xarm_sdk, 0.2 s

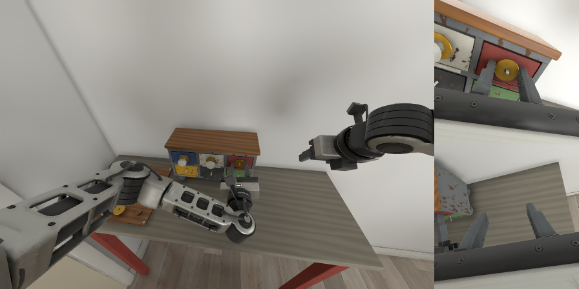R 472 -216 236, 56 2 -83, 5 -100 0, 62. L 500 -6 147, 100 5 0, 5 -99 14, 36. Base. Camera 125 14 527, 78 12 -62, 16 -99 0
right.set_servo_cartesian([471.6, -215.9, 235.8, 179.8, -34.4, 2.7])
right.set_gripper_position(483)
left.set_servo_cartesian([499.9, -5.9, 147.1, 90.7, -81.7, 91.9])
left.set_gripper_position(281)
base.move(0.0, 0.0, 0.0)

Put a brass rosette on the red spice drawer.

left.set_servo_cartesian([499.7, -5.9, 147.2, 90.5, -81.7, 92.1])
left.set_gripper_position(389)
